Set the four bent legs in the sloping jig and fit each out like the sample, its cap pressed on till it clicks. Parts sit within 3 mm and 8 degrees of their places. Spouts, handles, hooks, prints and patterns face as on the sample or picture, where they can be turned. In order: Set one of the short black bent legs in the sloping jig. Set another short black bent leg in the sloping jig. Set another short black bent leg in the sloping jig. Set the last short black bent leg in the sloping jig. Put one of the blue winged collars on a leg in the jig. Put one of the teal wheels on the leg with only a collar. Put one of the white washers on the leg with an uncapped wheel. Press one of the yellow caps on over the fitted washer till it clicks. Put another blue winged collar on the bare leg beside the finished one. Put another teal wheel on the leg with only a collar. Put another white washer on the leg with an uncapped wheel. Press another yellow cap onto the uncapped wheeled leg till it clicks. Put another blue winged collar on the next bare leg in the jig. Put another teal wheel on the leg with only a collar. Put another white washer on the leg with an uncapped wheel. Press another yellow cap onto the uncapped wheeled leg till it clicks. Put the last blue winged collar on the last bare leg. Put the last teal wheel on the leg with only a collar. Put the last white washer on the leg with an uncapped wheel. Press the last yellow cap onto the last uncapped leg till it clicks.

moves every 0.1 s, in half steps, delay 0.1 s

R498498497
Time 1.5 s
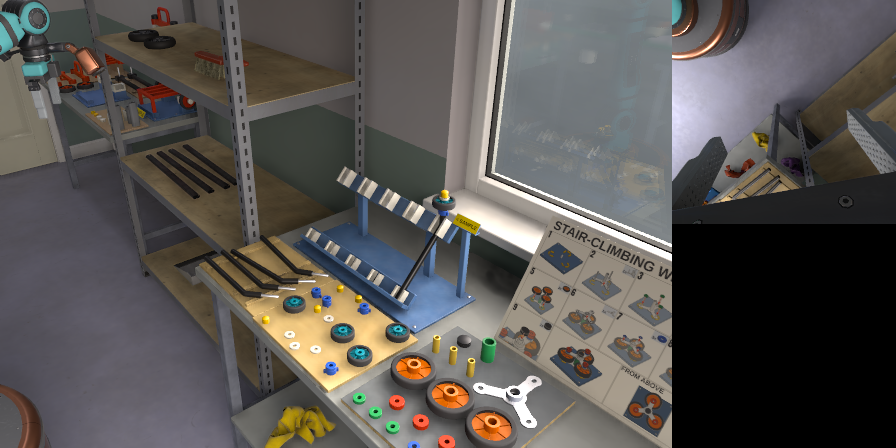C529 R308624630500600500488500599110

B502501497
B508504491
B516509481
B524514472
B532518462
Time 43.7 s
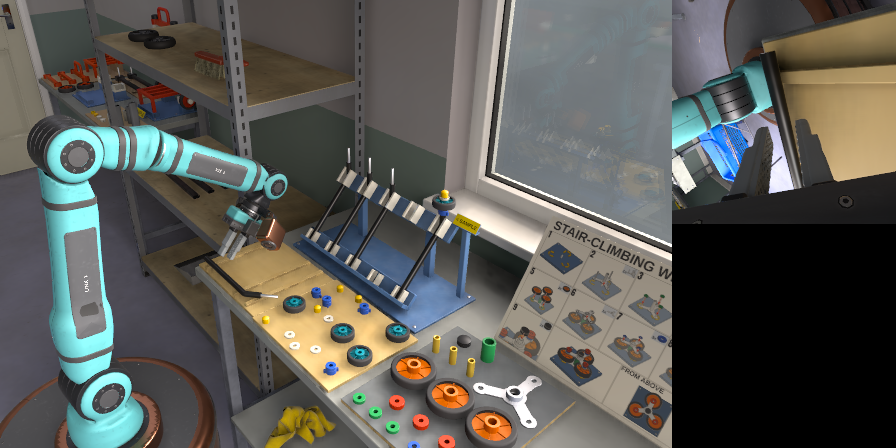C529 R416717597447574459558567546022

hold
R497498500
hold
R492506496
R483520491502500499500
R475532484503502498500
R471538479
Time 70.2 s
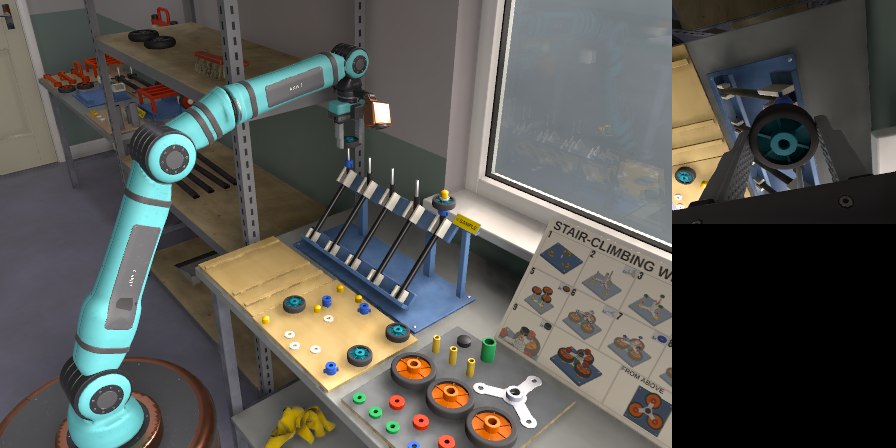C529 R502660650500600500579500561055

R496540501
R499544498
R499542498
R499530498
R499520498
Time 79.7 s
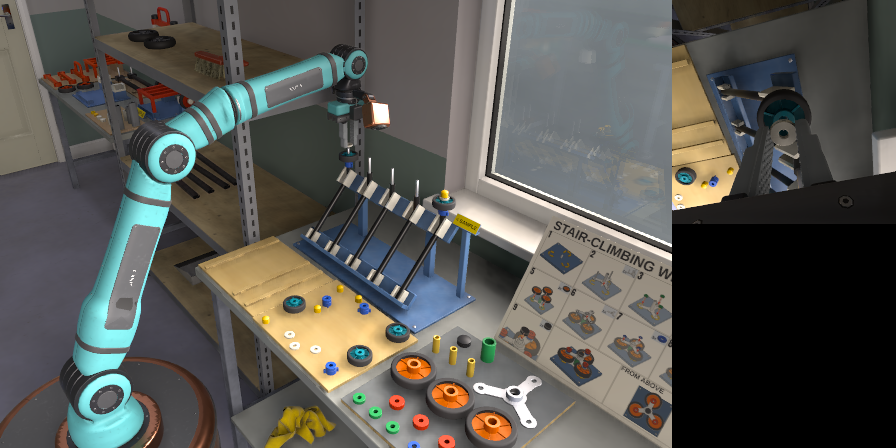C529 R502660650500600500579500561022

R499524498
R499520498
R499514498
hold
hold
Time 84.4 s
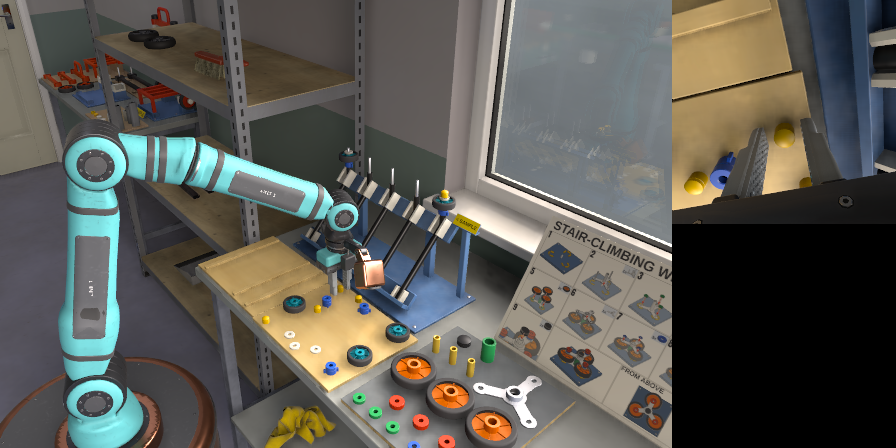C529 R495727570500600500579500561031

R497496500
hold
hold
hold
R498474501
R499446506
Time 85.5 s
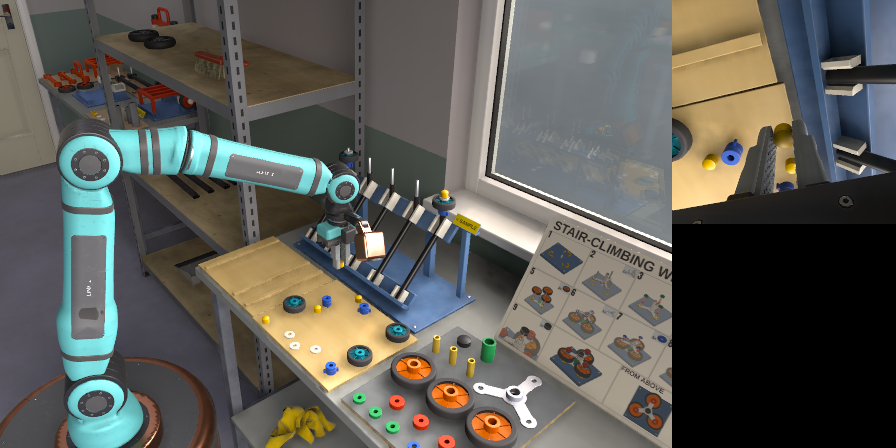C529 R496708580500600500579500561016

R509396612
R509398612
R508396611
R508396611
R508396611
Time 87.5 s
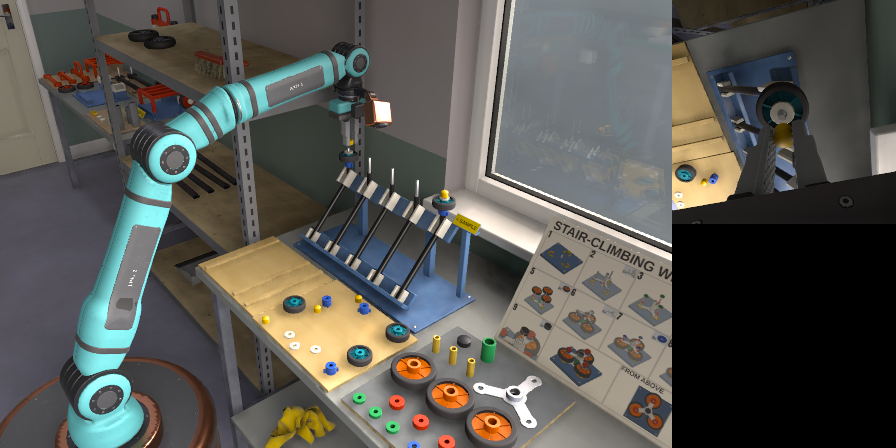C529 R503658648500600500579500561016

R487508513
R487516513
R491522507
R497526502
R497528500
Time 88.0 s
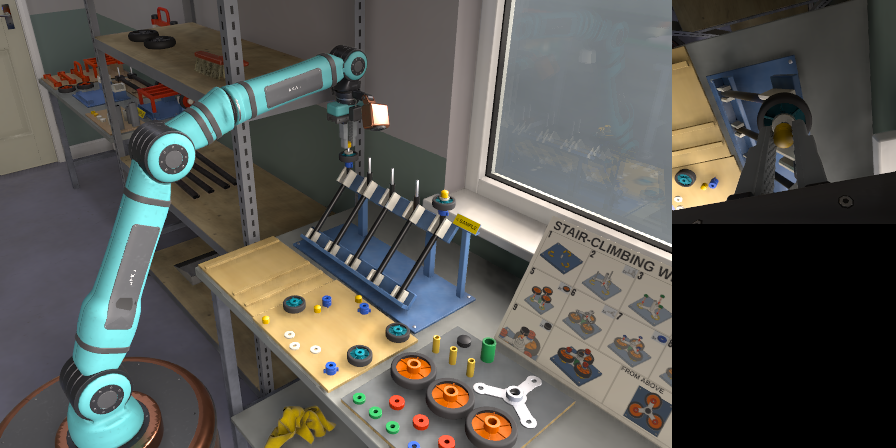C529 R502661650500600500579500561016

R497522500
hold
R496498501
R496488501
R496486501
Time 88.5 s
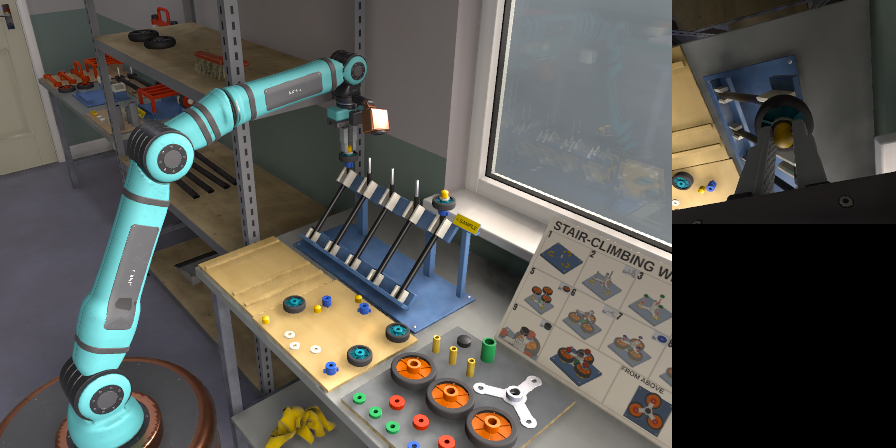C529 R502663650500600500579500561016

hold
hold
hold
hold
R497500500501498502500
R497502500502496503513
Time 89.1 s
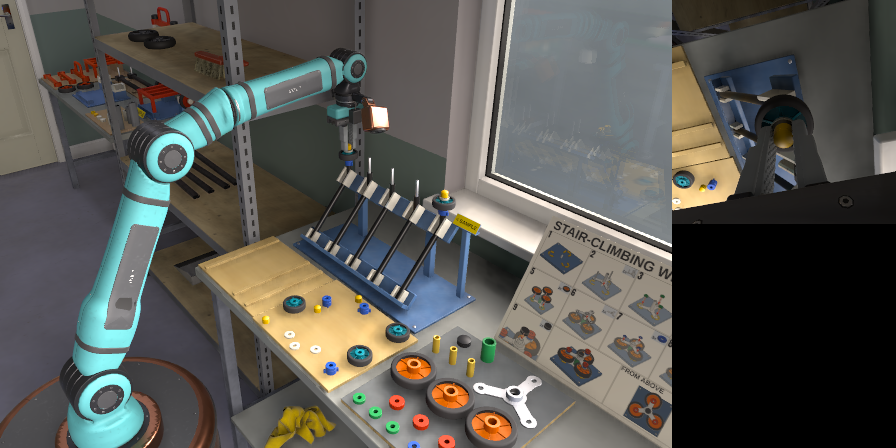C529 R502662650501600500579500561016

R497504500
hold
hold
R497494500
R497472500
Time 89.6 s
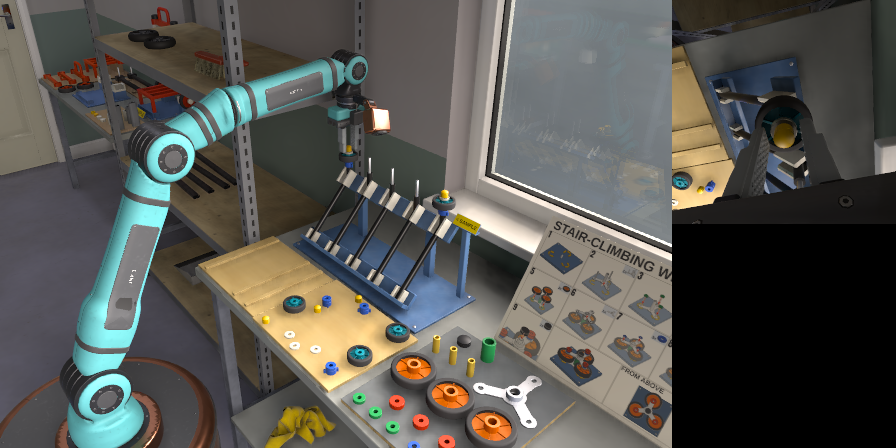C529 R502663650499600501578500562029

R491452492
R466454466499506498500
R441476434499510498507
R436514403500516500500
R448546386500516500500
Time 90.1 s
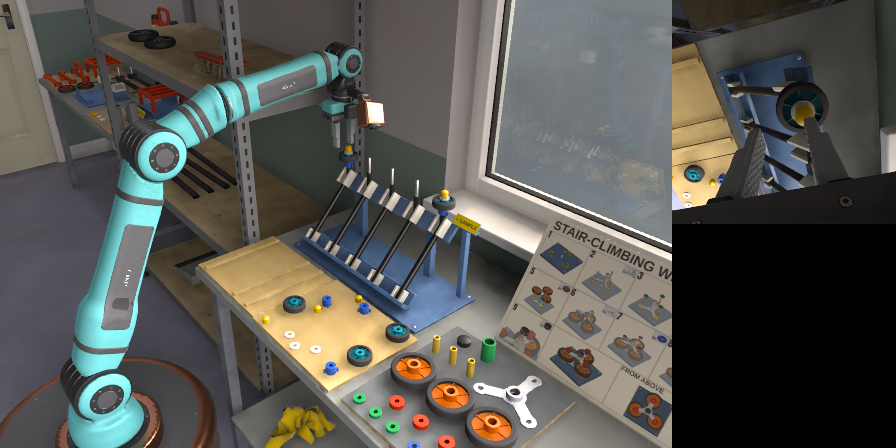C529 R495658642500600501581500559036

R469572379500518500500
R481584375499518498500
R484586376499518498500
R486586376499518498500
R486586376500516500500
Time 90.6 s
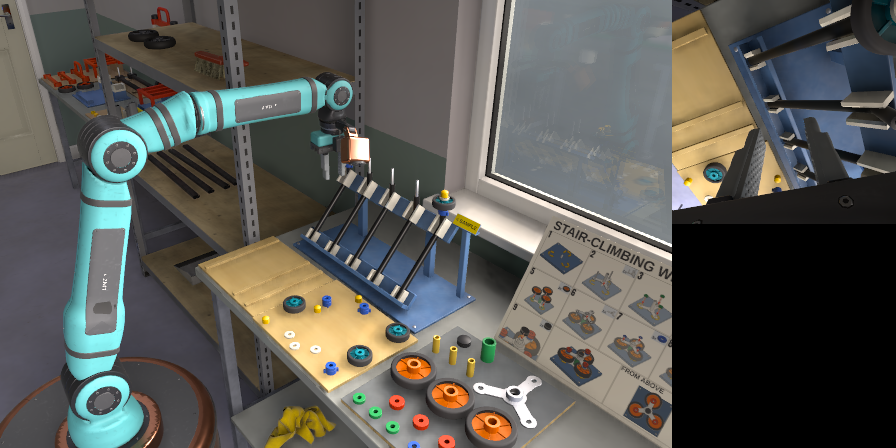C529 R491674617500600501588500548036

R488586377498516501500
R486586376497516500500
R486586376497518500500
R486586376499518498500
R486586376499518498500
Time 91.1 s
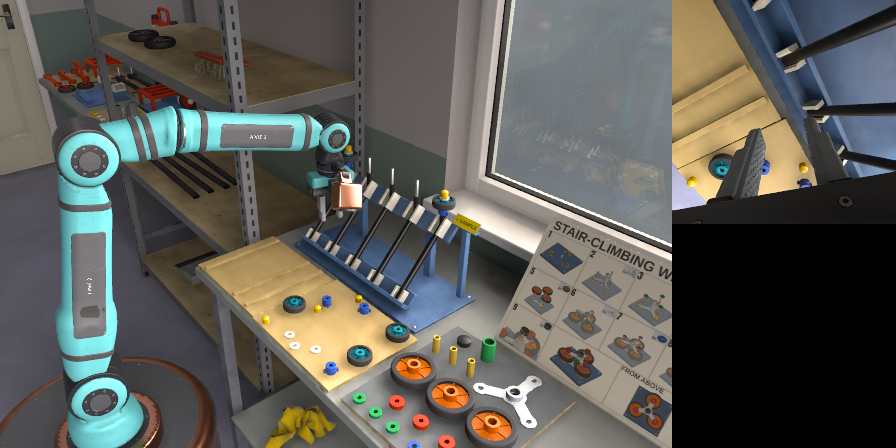C529 R489692592500600501593500537036

R488586377499518498500
R488586377497518500500
R488586377497518500500
R487584380497516500500
R488572395499514498500
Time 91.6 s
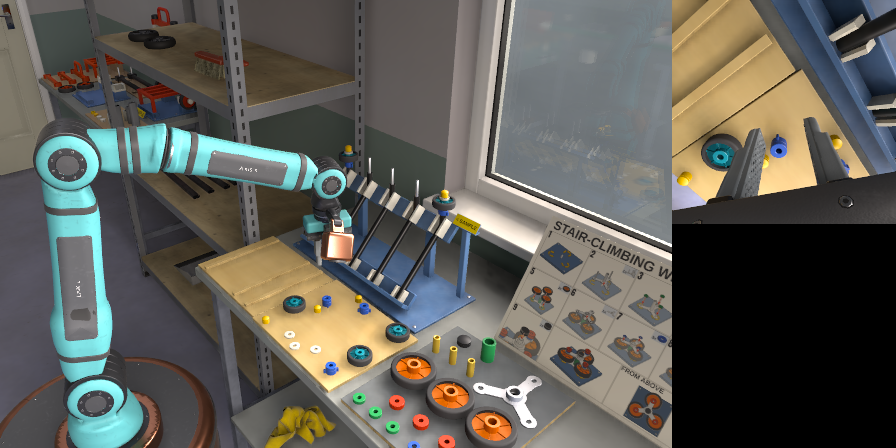C529 R488710567500600500597500526036

R490556416499512498500
R494534447
hold
hold
hold
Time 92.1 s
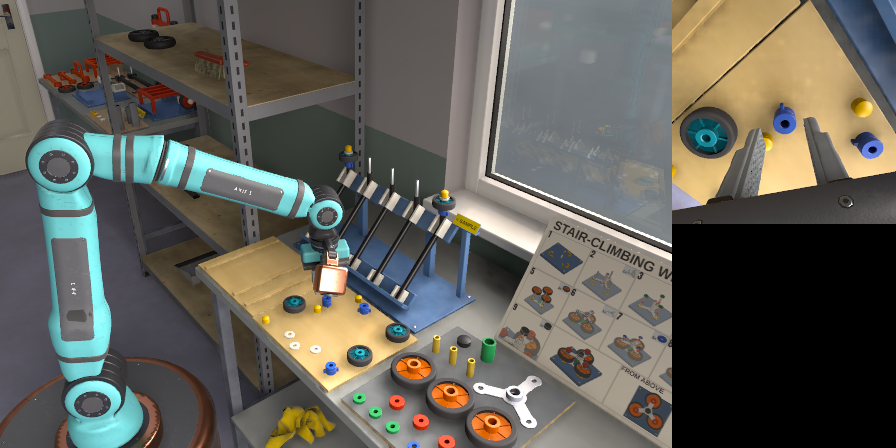C529 R487718556500600500598500521036

hold
R499510498500504500500
R499524498500506500500
R499536498500506500500
R499538498
R497530500
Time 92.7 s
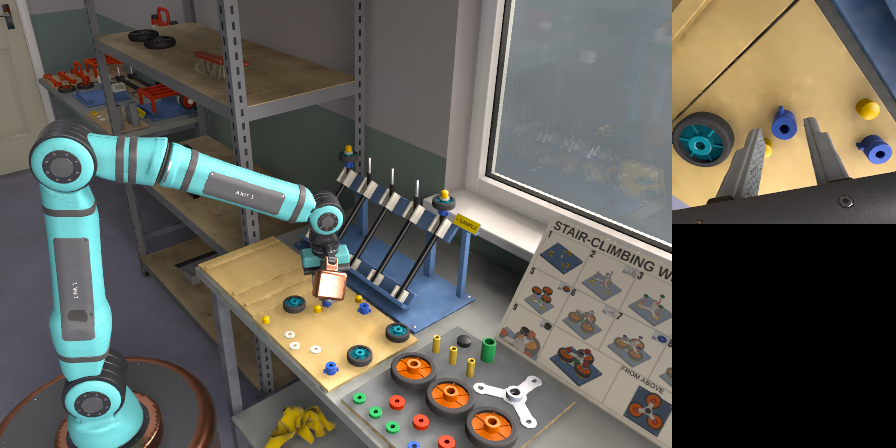C529 R487723556500600500598500518036

R497520500
hold
hold
hold
R497498500500500500474
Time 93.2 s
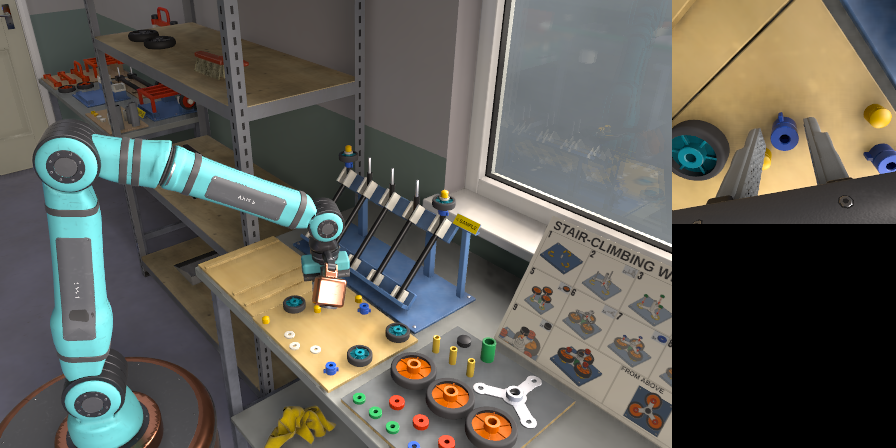C529 R487726556500600500598500518036

hold
hold
hold
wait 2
R500474500
R501446504
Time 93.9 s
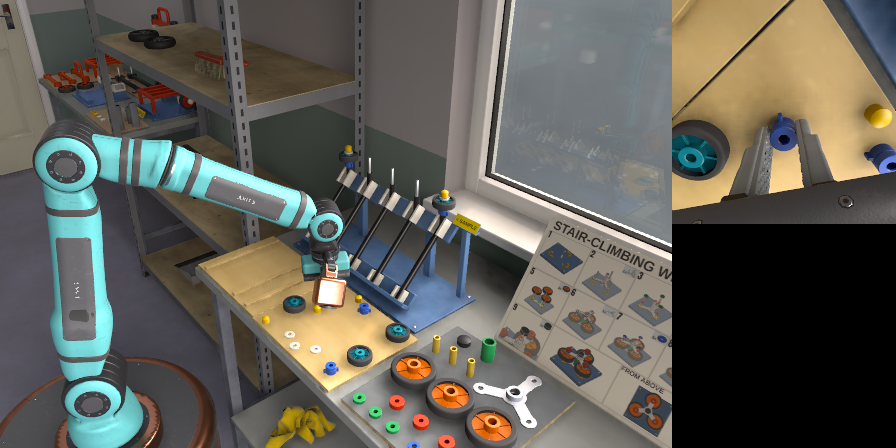C529 R487725556500600500598500518022

R510414525500496500500
R518394549500490500500
R531388575500486500500
R538390590500482500500
R541394600500480500500
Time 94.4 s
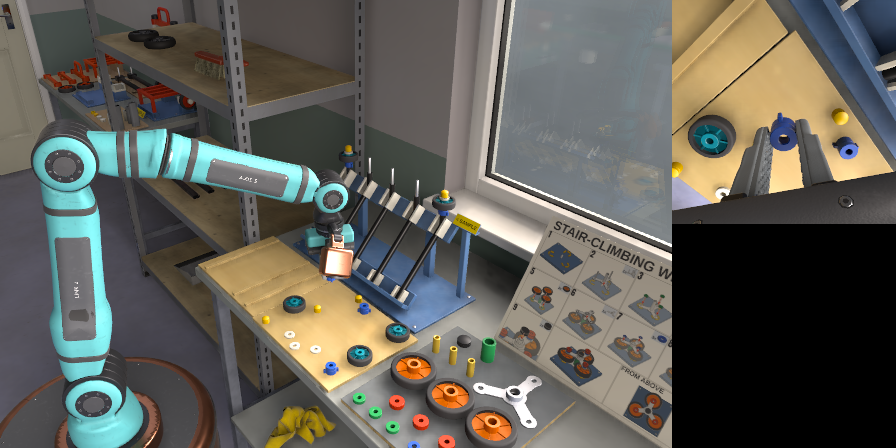C529 R491706566500600499597500524022

R543396603500480500500
R543398603502480499500
R543396603503480500500
R542398605503478500500
R542396605501478502500
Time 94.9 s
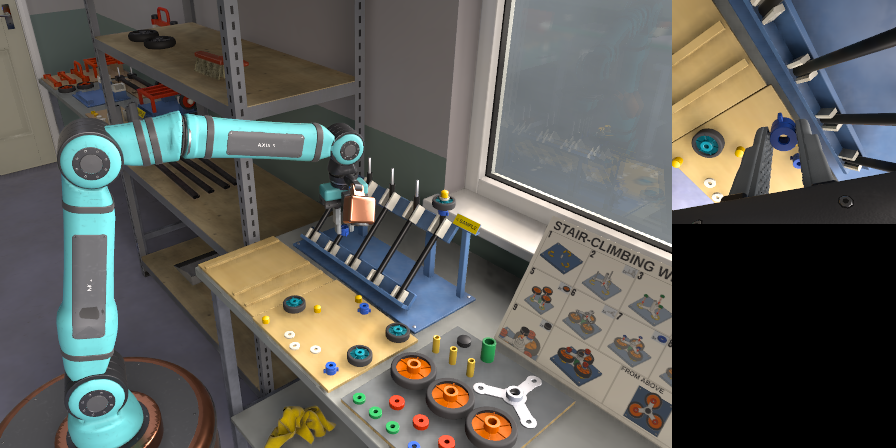C529 R500686587500600500593500537022

R542398605500478500500
R543398603502480499500
R543400603502480499500
R546402607502480499500
R546414614500478500500
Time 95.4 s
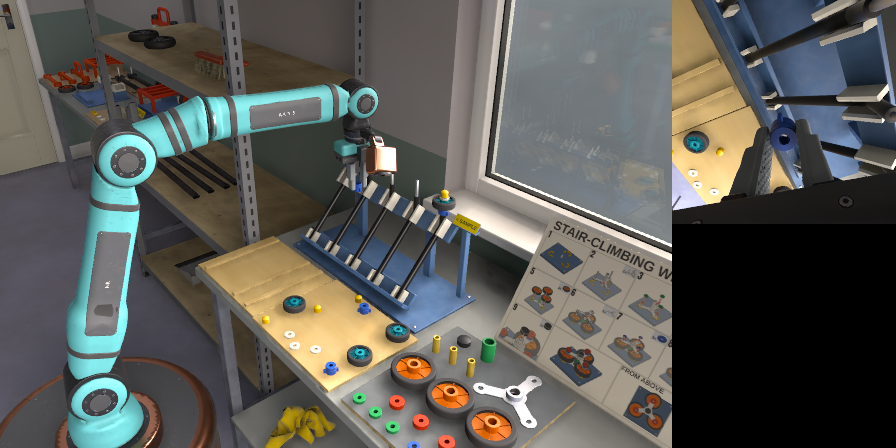C529 R509666608500600500586500551022

R549430617500480500500
R544454608501482502500
R536474588503486500500
R522488557
R509494528
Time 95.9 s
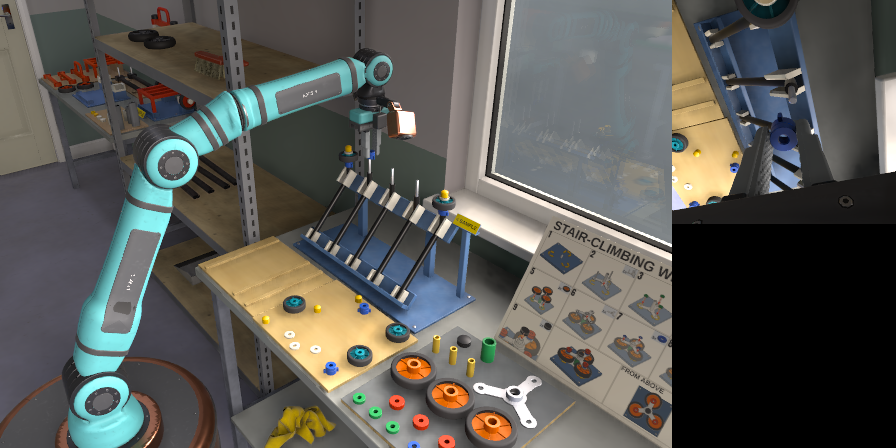C529 R518657628500600500580500561022

hold
hold
R498498501
hold
R495502507
R485510517
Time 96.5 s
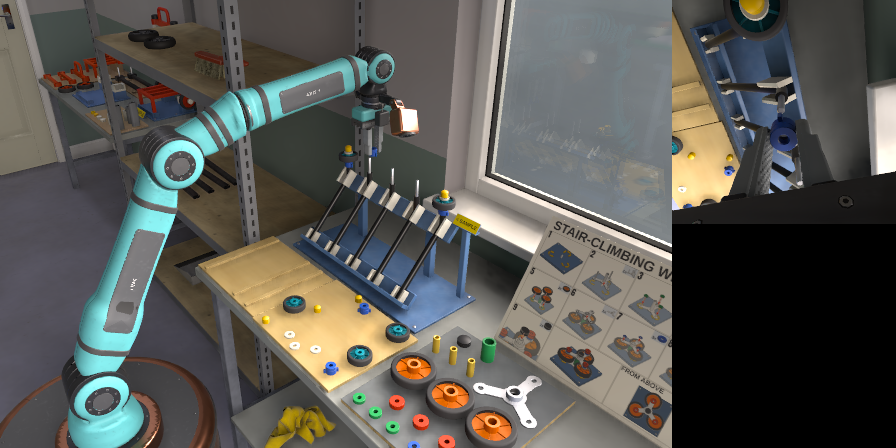C529 R518656629500600500579500561022

R482520522
R485530517
R491534507
R496534501
R497536500
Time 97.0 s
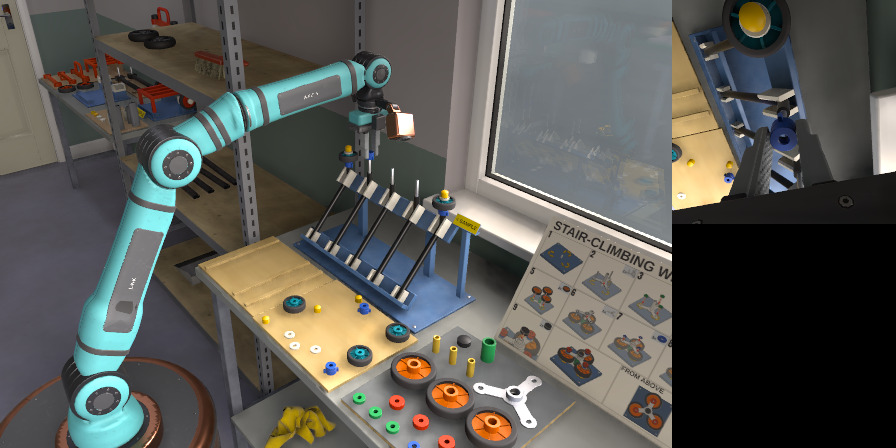C529 R516662632500600500579500561022

R496542498
R499546498
R499542498
R499532498
R497522500
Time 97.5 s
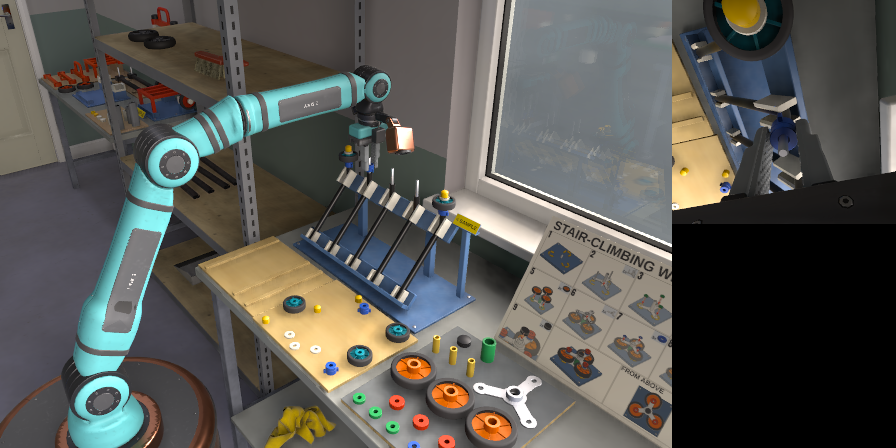C529 R516670632500600500579500561022

R497514500
hold
R497500500
hold
hold
R497498500500500500513
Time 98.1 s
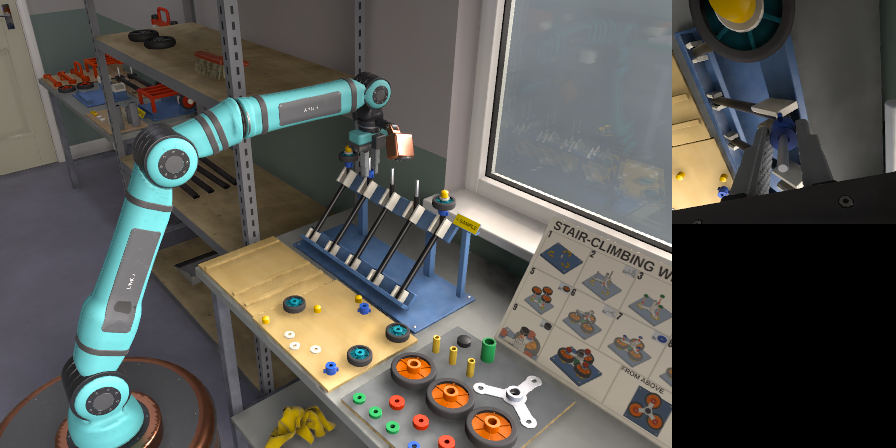C529 R516673631500600500579500561022

hold
hold
hold
R497484500
R497460500
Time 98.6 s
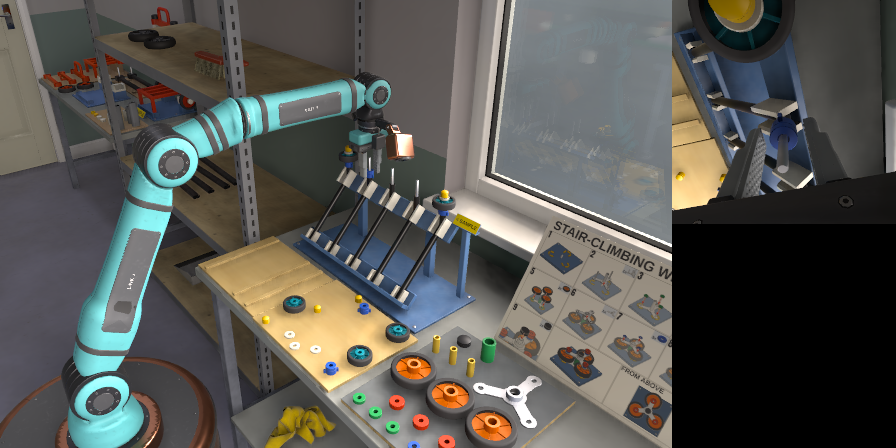C529 R516673631500600500579500561035

R492430496
R485400491
R468410469499498498500
R449448435
R450500404500496500534
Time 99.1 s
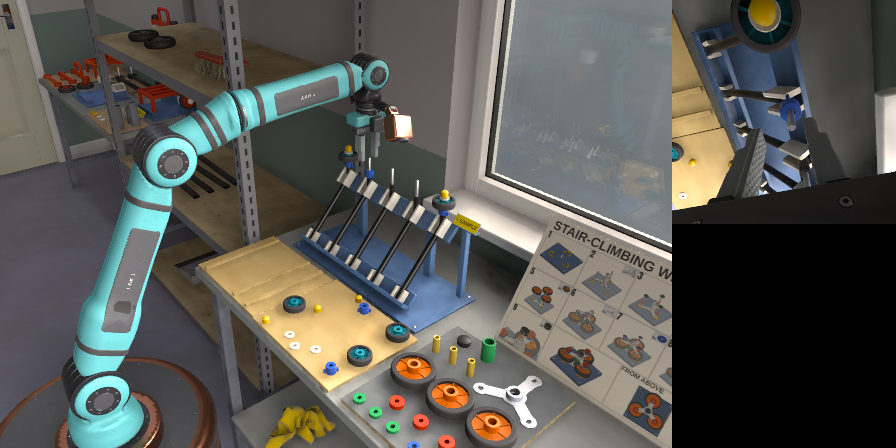C529 R513659628500600500579500561035

R470538384500496500500
R496560376
R515570376498496501500
R519574376
R522572376500496500500
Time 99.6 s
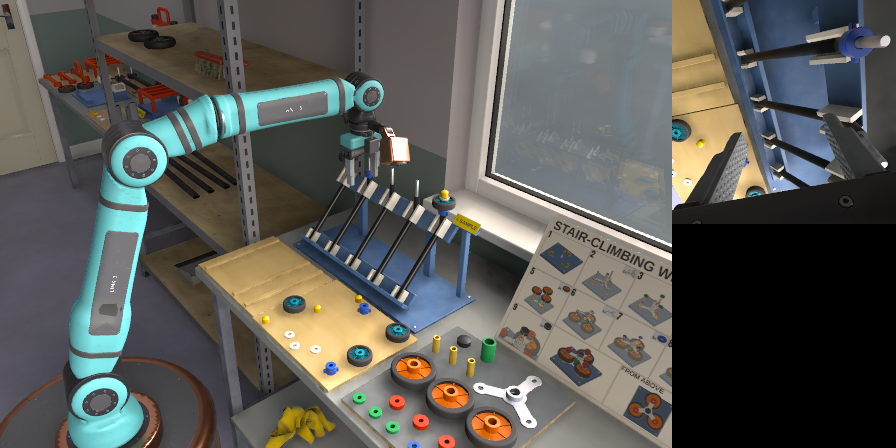C529 R512670604500600500577500563069

R522572376499496498500
R524572375499496498500
R522574376499496498500
R524574375499496498500
R524574375499496498500
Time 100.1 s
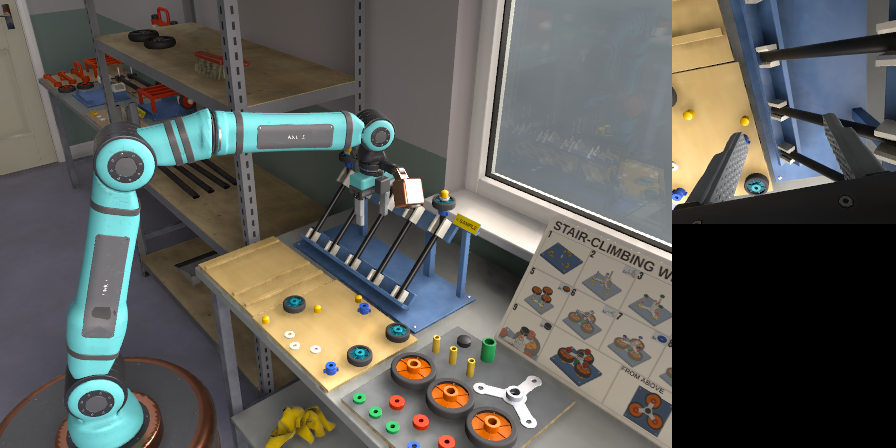C529 R517685578500600500575500566069

R525574376499496498500
R523572377
R523574377500496500500
R522572376
R524574375499496498500
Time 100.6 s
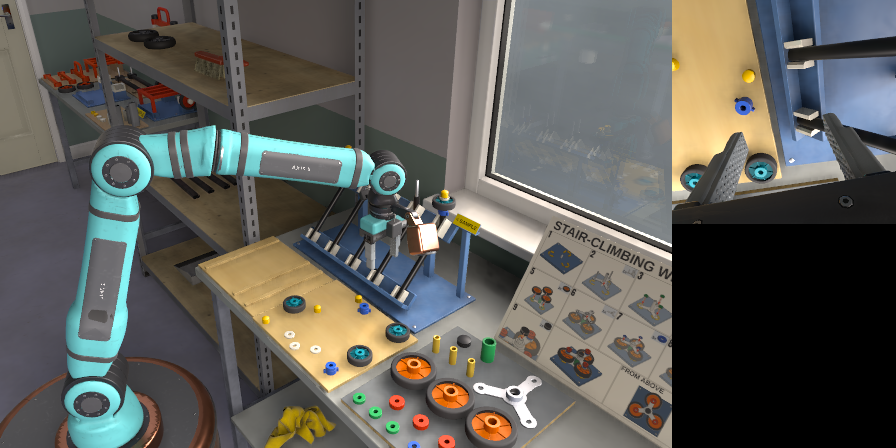C529 R522701554500600501574500568069

R522572376497496500500
R523572377
R521566387499496498500
R519556404
R513538432
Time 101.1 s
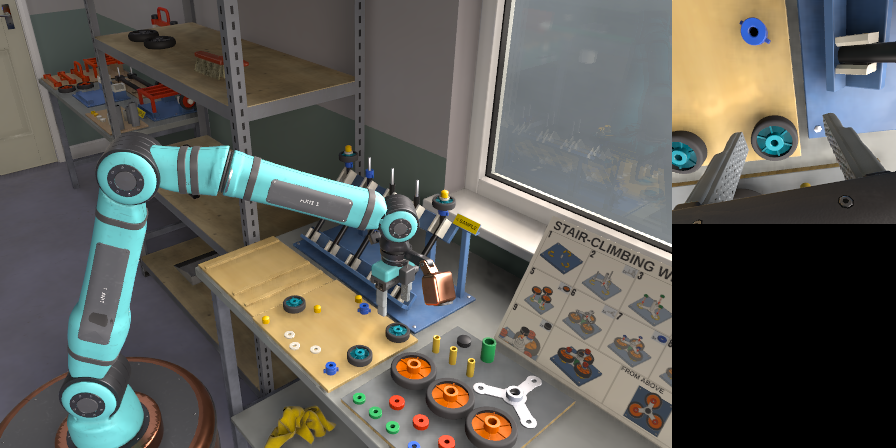C529 R528715530500600500572500570069

hold
R500506484
hold
hold
hold
R499512498
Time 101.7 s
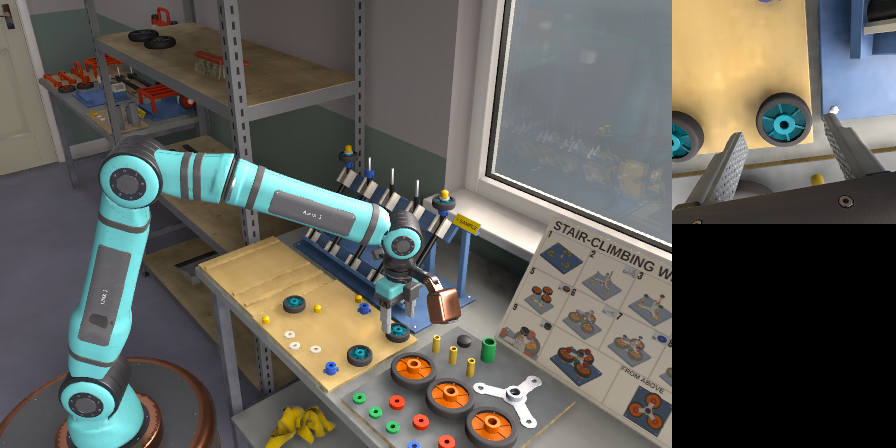C529 R528718525500600500572500570069

R499526498
R500542497
R500544500
R500536500
R497522500
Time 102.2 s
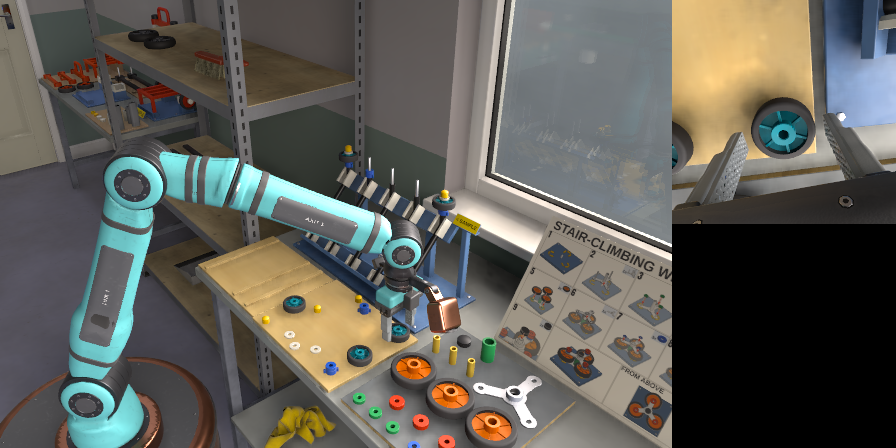C529 R529726525500600500572500570069

R497510500500500500500
hold
hold
R497496500500500500475
hold
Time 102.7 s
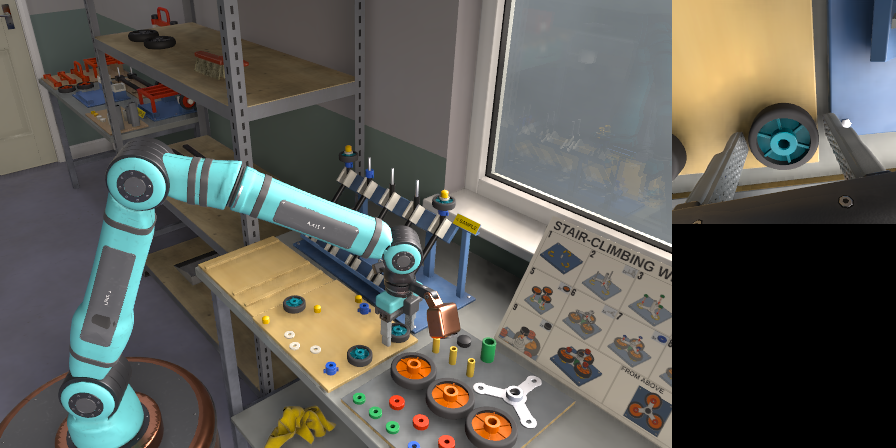C529 R529727525500600500572500570059

hold
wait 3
R498474501
R498448504
R494410515
R489384529
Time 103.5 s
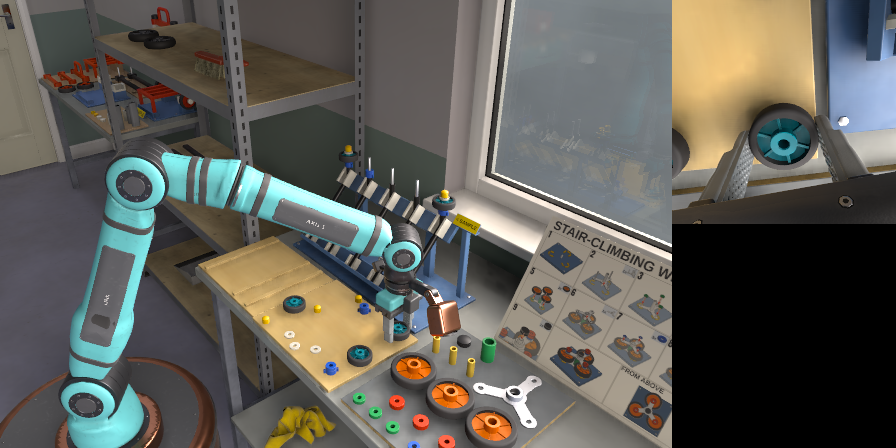C529 R529723525500600500572500570055

R485370545500502500500
R479368557
R478368566500504500500
R477370571
R480372574500504500500
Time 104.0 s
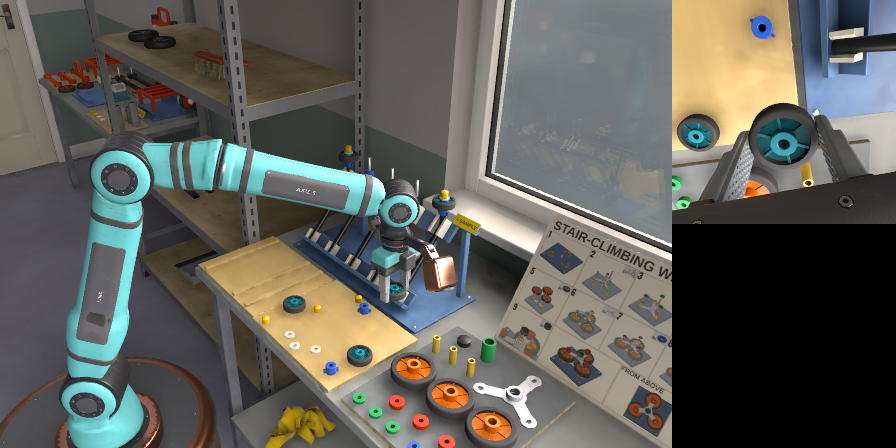C529 R526698535500600500573500569055

R479376580
R480380584501504502500
R480384592501504502500
R483390598
R484398606500504500500
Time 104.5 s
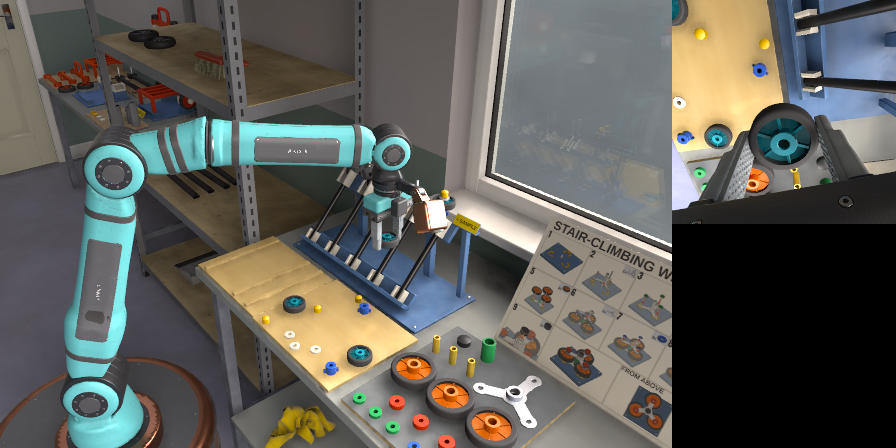C529 R522674552500600500574500567055

R488408614
R489420623500504500500
R493436630
R495450636503504500500
R499470641
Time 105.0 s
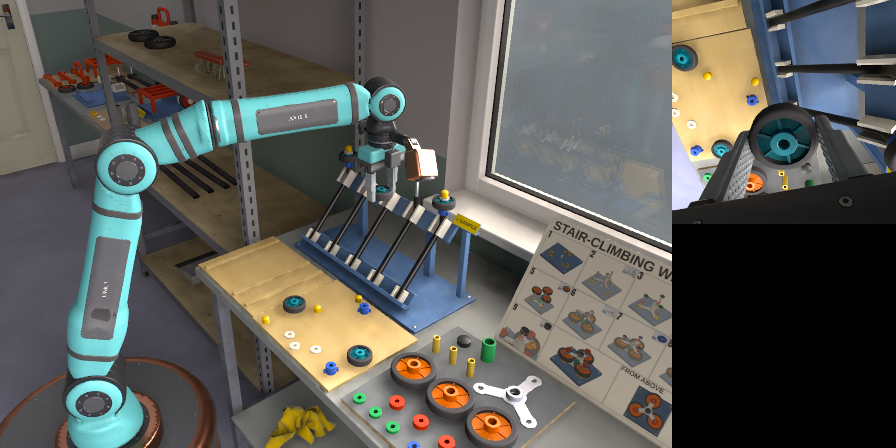C529 R520657576500600499576501565055

R503488643503504500500
R504504644
R505512646500504500500
R502512646
R497510642500504500500
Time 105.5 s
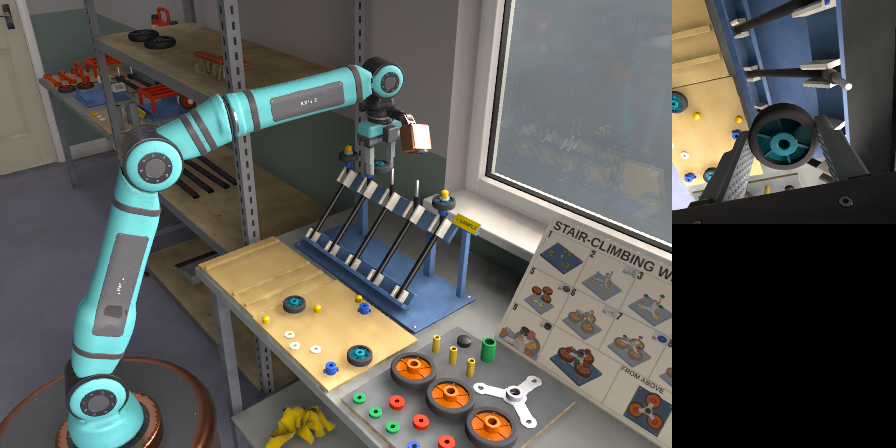C529 R521656604500600499578501563055

R494504622
R491500596
R493498559
hold
R496498511502502499500
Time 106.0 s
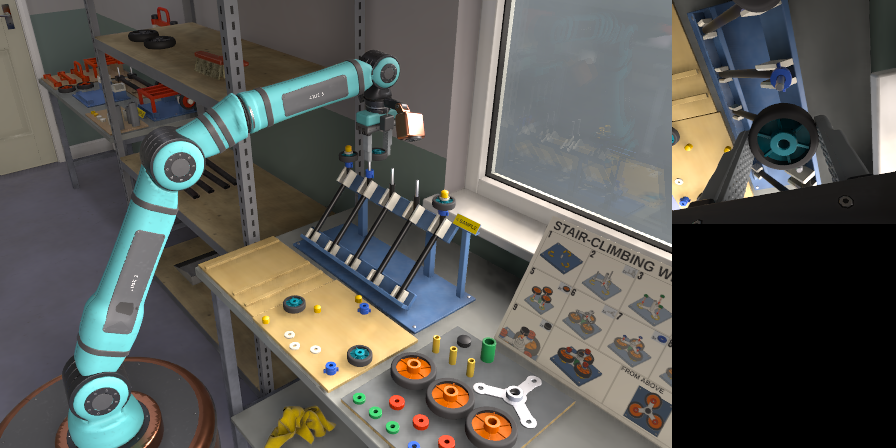C529 R521658626500600499578501562055

hold
hold
hold
R479500522
R465504540
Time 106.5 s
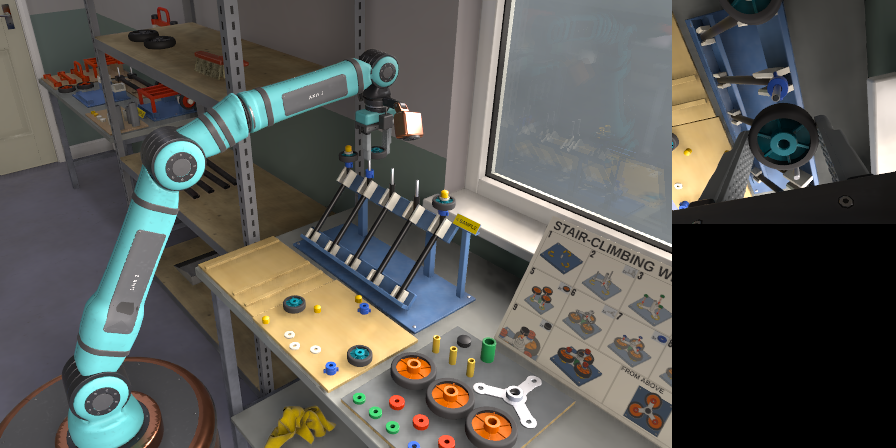C529 R521658626500600500579500561055

R464512541
R475520527
R491532507
R497542500
R499544498
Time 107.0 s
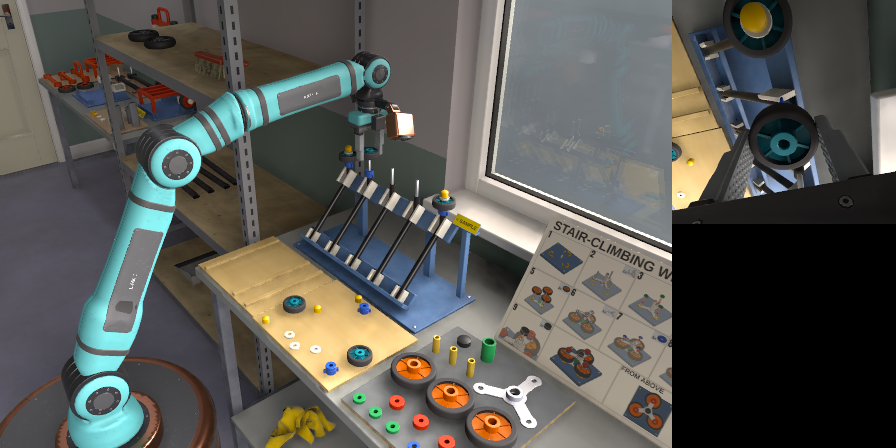C529 R516662632500600500579500561055

R499540498
R499528498
R496518498
R497508500
hold
